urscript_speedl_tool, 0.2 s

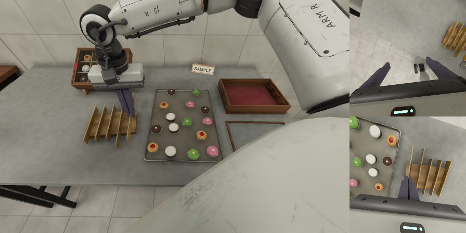R -150 353 324, -1 100 0, -100 -1 -9, 2. L -469 209 108, 0 100 0, 83 0 55, 128. Head -33 49. Camera 411, 0 76 65, 100 0 0

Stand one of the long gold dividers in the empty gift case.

speedl(in_tool([-0.042, -0.181, -0.080, -0.09, 0.02, 0.67]), a=5) # right
rq_move(255) # right
speedl(in_tool([0.000, 0.000, 0.000, 0.00, 0.00, 0.00]), a=5) # left
rq_move(0) # left
set_head([0.00, 0.00])
